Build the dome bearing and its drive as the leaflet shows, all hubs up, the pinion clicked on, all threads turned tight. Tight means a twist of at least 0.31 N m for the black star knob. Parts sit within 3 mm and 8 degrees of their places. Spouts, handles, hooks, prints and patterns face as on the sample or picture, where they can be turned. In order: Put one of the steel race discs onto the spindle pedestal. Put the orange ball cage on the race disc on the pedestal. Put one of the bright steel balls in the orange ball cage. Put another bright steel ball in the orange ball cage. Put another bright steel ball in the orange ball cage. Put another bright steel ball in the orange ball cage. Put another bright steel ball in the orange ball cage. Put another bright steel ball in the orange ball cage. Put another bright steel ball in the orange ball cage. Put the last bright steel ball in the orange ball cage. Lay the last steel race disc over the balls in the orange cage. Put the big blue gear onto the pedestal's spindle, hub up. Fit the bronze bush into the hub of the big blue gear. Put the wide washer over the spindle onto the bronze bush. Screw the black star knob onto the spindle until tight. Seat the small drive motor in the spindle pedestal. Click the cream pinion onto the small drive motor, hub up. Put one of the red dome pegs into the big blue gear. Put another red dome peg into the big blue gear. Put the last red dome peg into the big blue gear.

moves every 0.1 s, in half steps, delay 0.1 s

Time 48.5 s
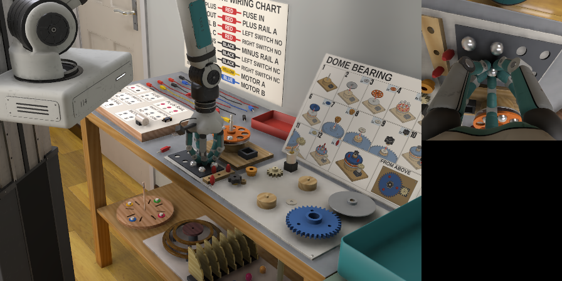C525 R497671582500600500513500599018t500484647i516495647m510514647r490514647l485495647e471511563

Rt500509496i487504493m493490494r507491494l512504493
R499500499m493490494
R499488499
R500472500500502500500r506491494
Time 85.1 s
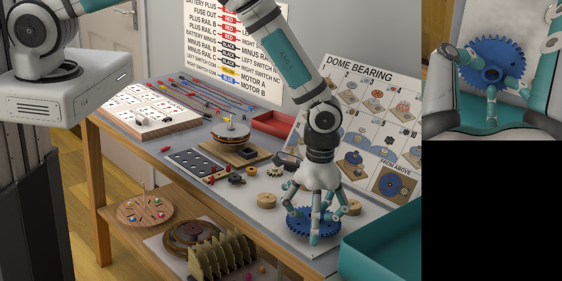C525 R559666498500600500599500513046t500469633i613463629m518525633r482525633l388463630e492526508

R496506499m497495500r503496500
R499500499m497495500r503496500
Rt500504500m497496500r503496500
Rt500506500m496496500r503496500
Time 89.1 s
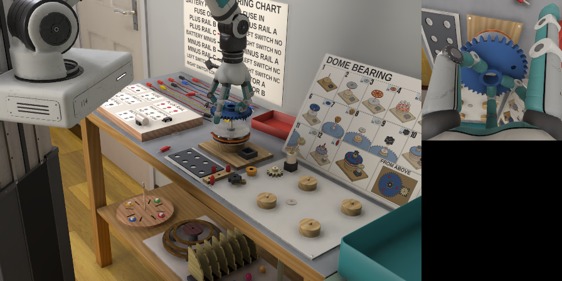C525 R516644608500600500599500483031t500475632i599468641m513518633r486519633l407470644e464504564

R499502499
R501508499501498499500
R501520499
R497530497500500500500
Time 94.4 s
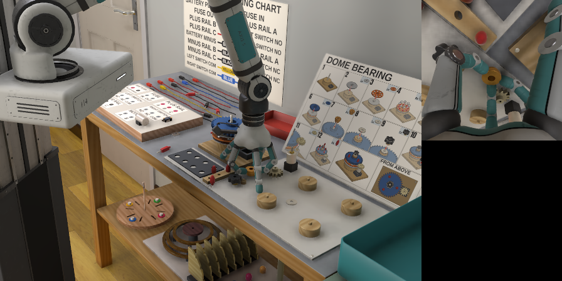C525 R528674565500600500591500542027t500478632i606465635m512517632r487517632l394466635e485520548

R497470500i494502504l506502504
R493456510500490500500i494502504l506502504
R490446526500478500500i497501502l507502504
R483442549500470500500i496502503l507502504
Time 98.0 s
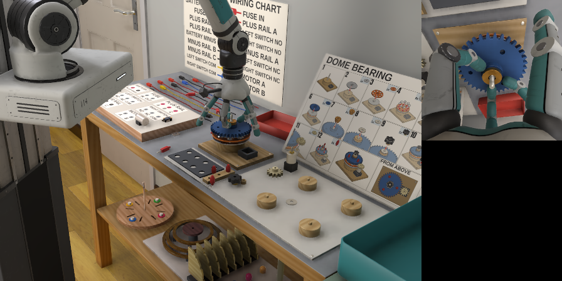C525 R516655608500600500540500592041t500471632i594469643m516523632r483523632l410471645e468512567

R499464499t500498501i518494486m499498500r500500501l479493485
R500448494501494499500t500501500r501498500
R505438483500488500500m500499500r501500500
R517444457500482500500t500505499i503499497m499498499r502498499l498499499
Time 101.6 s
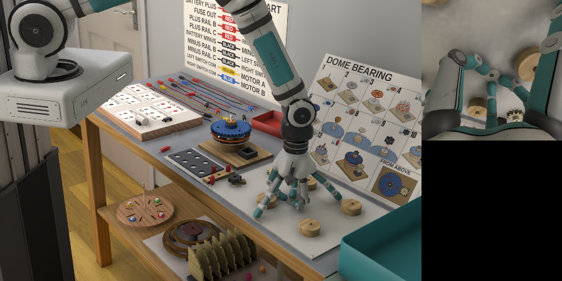C525 R551676529500600500465500594022t500481633i613463629m511516633r488516633l388464629e494528525

Rt500502497i498501501m499498497r502498497l503501502
Rt500503497i495502505m498497497r502498497l506502505
Ri493502506l506502505
Ri495502504m498498499r502498499l505502504
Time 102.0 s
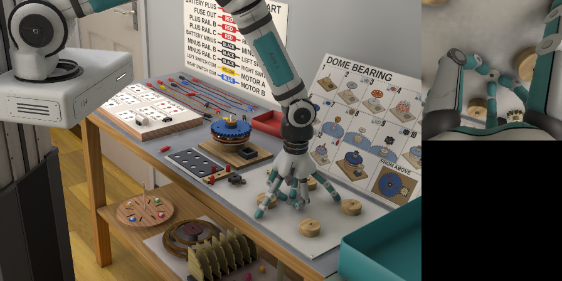C525 R551676529500600500465500594022t500481632i609465633m511515632r488516632l391465632e494528525

R499498499i495502504l506502505
R499490499i494502505l506502505
R497476500
R495454503i495501503r502497498l506502504
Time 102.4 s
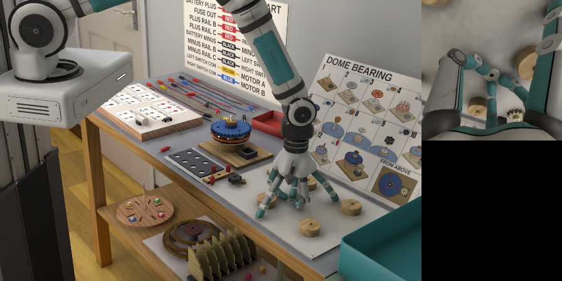C525 R551675529500600499465500594022t500481632i605466637m511516633r488516633l396467637e494528525

R492436512501496499500i498500501l507502504
R478436542500490500500i499500500m499497498l507502504
R464448573501486501500i496501502l506501503
R457460590500486500500
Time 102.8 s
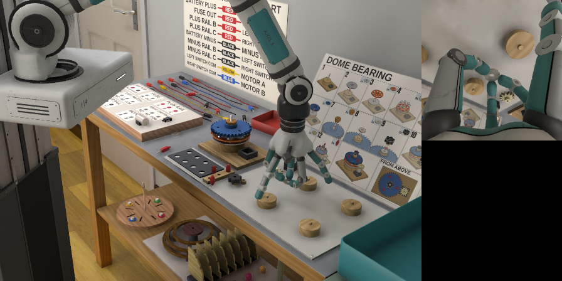C525 R548662536500600500460500592022t500481632i601467639m511516632r488516633l404469641e489518528

R453466595500486500500i495502503l502501501
R453470595501484501500i495502503m498498498
R454470593501484501500
R453470595500484500500
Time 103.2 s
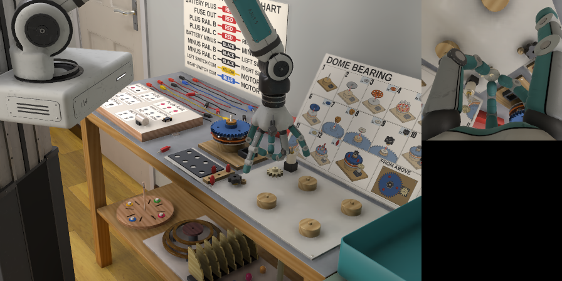C525 R539655557500600500450500586022t500481632i595469642m511515632r488516633l406470642e482510539

R454470596500484500500
R453470595501486501500
R453472595501486501500
R454470596501484501500
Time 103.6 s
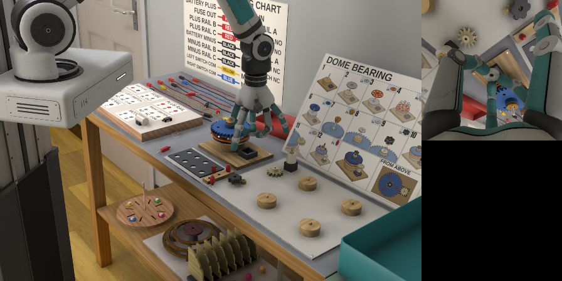C525 R529649579500600500440500580022t500481632i593470643m511515632r488516633l406470642e474506549

R454470596501484501500
R454474593501486499500
R457480587501486499500
R467498564501488501500
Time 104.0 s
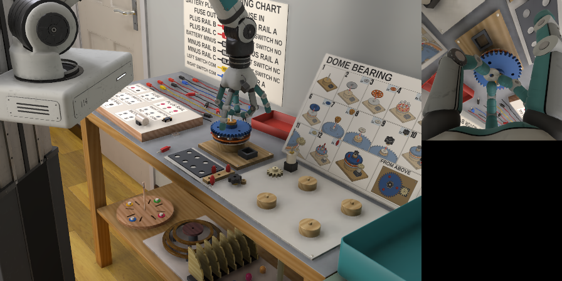C525 R519644600501600500431501573022t500481632i593470643m511515632r488516633l406470642e466503559

R479516538501492501500
R491516516
hold
hold
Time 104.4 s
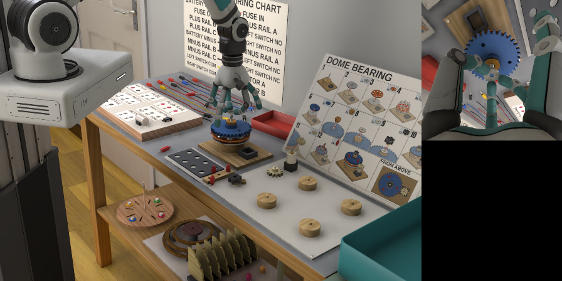C525 R516646608500600500428500569022t500481632i593470643m511515632r488516633l406470642e465506564

hold
R497498497
R497502497
R497504497
R497508497
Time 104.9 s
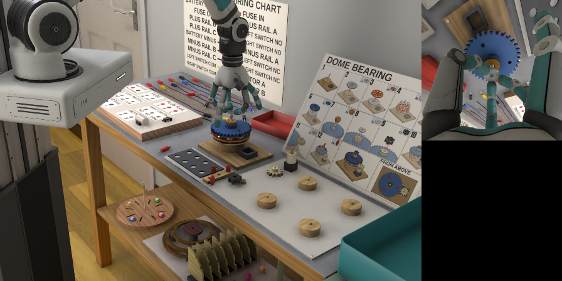C525 R516646608500600500428500569022t500481632i593470643m511515632r488516633l406470642e465506564

R497508497
R499508499
R499510499
R497510497
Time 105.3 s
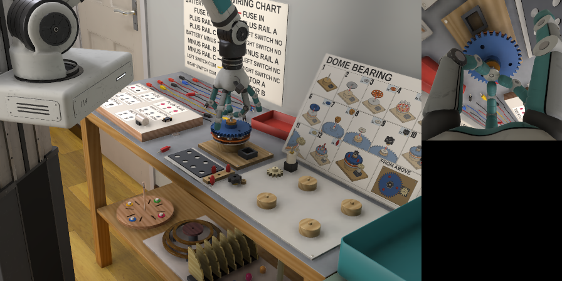C525 R516648607500600500428500569022t500481632i593470643m511515632r488516633l406470642e466507565

R497510497
R499508499
R499508499
R499508499
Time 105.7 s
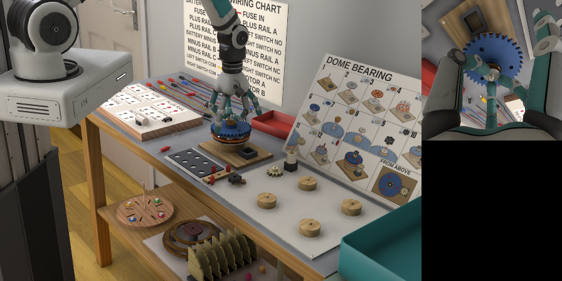C525 R516651607500600500428500569022t500481632i593470643m511515632r488516633l406470642e467509566

R497508497
hold
hold
Rt500502499m498499499r503498498
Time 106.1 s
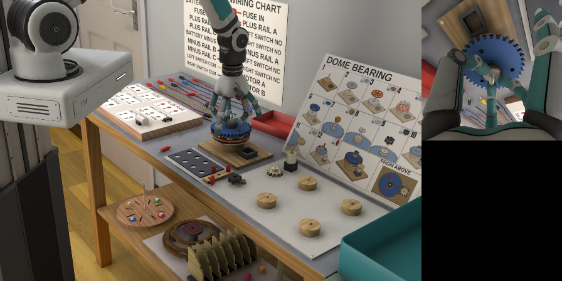C525 R516653607500600500428500569022t500481632i593470643m511515632r488516632l406470642e467510566

Rt500501499m499499499r501499499
Rt500499500m501500500r500501500
Rm501501500
Rr499501500
Rt500498500m501502500r499501500
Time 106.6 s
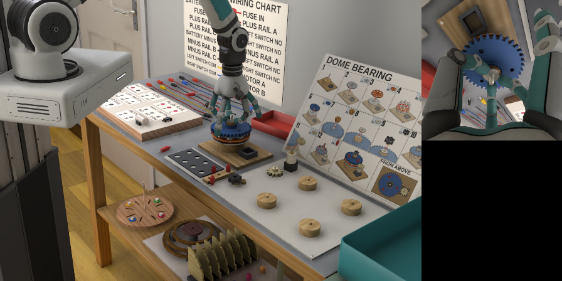C525 R516653607500600500428500569024t500480632i593470643m512516632r488516632l406470642e467510566

R497496500t500497500m501503500r498502500
Rt500495500i508497495m503504500r497504500l492497496
Ri513496492l487496492
R499498499t500497500i514495490l486495490
Ri511497491l490496492
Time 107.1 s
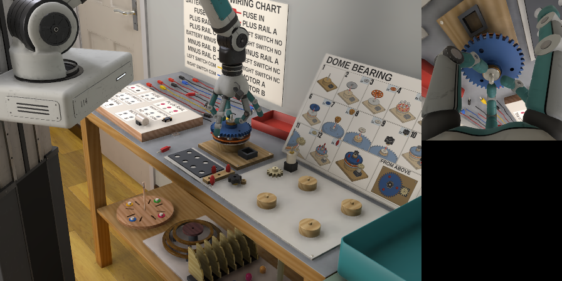C525 R515653607500600500428500569033t500476632i600467639m514519632r485520632l399467639e467510566

Ri507498494l493498494
Ri505498496l496499496
R497496497
R497492497
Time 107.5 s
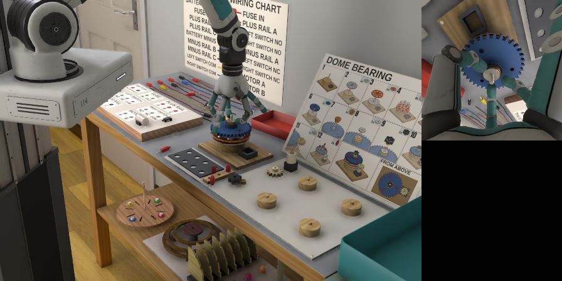C525 R516653607500600500428500569035t500474632i612464630m515520632r485521632l389464631e467510566

R499480499
R499464499i501500499
R499456499
R497458500
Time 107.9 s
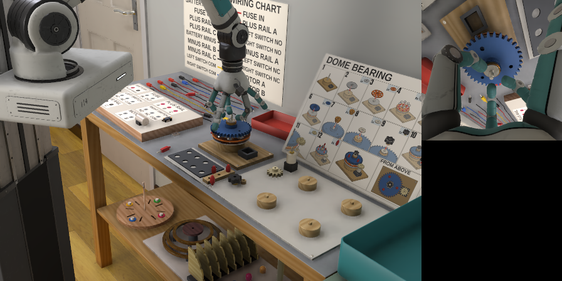C525 R516649607500600500428500569035t500474632i612463630m515520632r485521632l388464629e466507565

R497472500
hold
hold
hold
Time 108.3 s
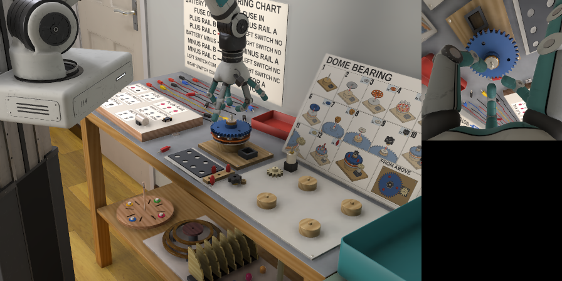C525 R516643607500600500428500569035t500474632i611464631m515520632r485521632l388464629e464504563

Rt500495505i500500501m503505505r497504505l502501503
Rt500478514i492503506m513519514r487518514l510503508
Rt500460516i482506512m527537516r473537516l520506514
Rt500448508i478507513m532544508r468545508l524508515
Rt500460501i483506510m523531501r478532501l516505508
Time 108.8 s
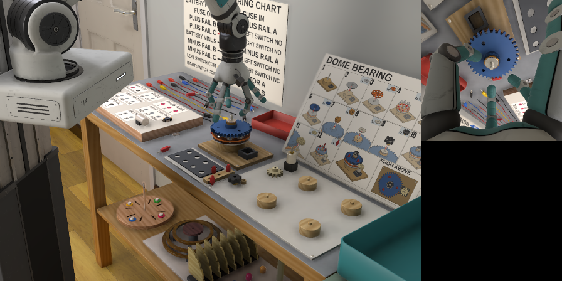C525 R516643607500600500428500569080t500452647i603467637m528539647r472539647l398467639e464504563

Rt500476497i490503505m513518497r487518496
hold
hold
R498484485500496500500t500503499i498501500m500500499r500500499l500500499
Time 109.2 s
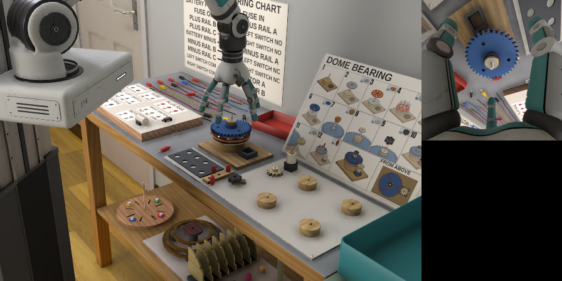C525 R516643607500600500428500569158t500411647i586472646m552571647r448571647l415472647e464504563

R498476469500492500500t500510500i495502500m498497500r503496500l504501500
R500486441500488500500t500512500i493502500m496494500r505494500l507502500
R501504418500484500500t500510500i491503500m495492500r506492500l509503500
R500518406500484500500t500507500i491503500m494492500r506492500l510503500
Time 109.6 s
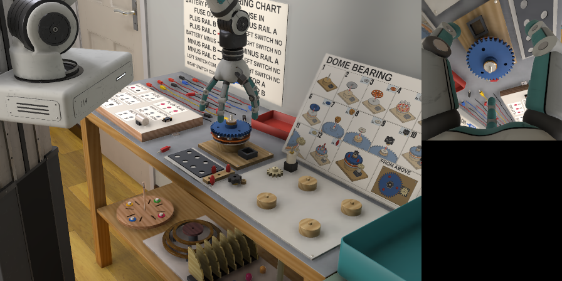C525 R516640601500600500424500565150t500420647i581474647m550569647r451568647l419474647e463500559

R500522404500484500500t500505500i490503500m494492500r506492500l510503500
R499522402499482499500t500504500i490503500m494492500r506491500l510503500
R497522404499482499500t500504500i490503500m494492500r506491500l510504500
R499524405500484500500t500505500i490503500m494492500r507491500l510504500
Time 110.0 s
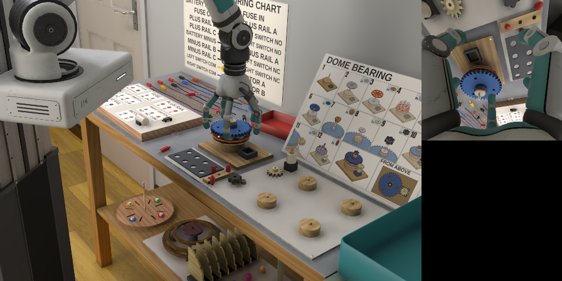C525 R516645580500600500416500554128t500428647i568478647m542558647r458558647l432477647e466498550

R500526406500484500500t500506500i489504500m494491500r507491500l510504500
R501534412499484499500t500507500i489504500m494491500r507491500l511503500
R499542424499484499500t500508500i489504500m493491500r507491500l511503500
R499542451499488499500t500508500i489503500m493491500r507491500l511503500
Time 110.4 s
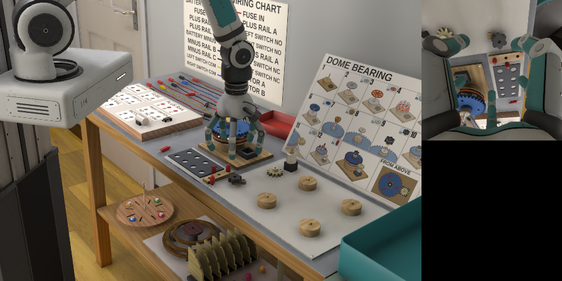C525 R516652560500600501410500543105t500435647i556482647m535548647r466547647l444482647e471499542

R497536476500492500500t500508500i489503500m493491500r507490500l511504500
R497520492t500508500i489504500m493491500r507490500l511504500
R497506497499498499500t500509500i489504500m493491500r507490500l511504500
Rt500510500i489504500m493491500r507491500l511503500
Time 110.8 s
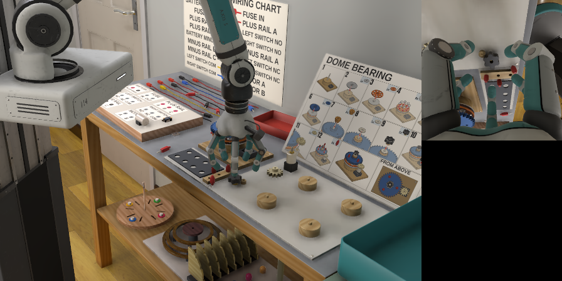C525 R516660553500600501407499537080t500445647i543486647m527537647r475535647l457486647e476504540

Rt500511500i495502500m496495500r503496500l506502500
Rt500511500i495502500m496495500r503496500l506502500
Rt500511500i496501500m497496500
Rt500506500
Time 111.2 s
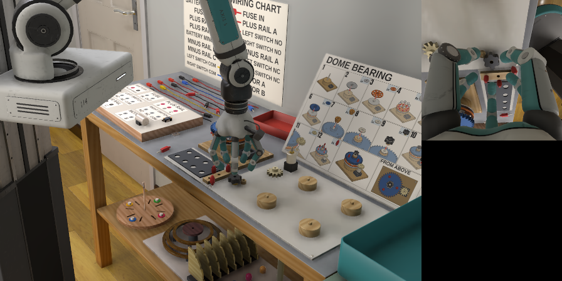C525 R516660553500600500407500536058t500459647i534489647m521529647r480528647l467489647e476504540

Rt500506500
R499498499t500504498i495502498m497495498r503495498l506502498
R499514499500508500500t500503500i498501500m499498500r501498500l502501500
R499536499500520500500t500502499i498500499m499498499r501499499l502501499
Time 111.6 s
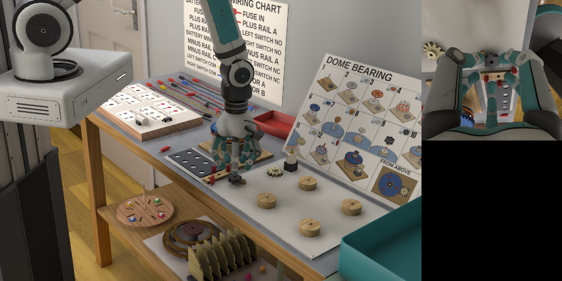C525 R516660553500600500407500536047t500467647i530491646m518525647r482525646l470490647e476504540

R499544499500518500500t500507498i492502497m495493497r504494497l508503497
R497538500t500501500i500500501m500499500r500500501l501500500
R497522500t500503501i498501501m499499501r501498501l502500501
R497510497i499501502l501500502
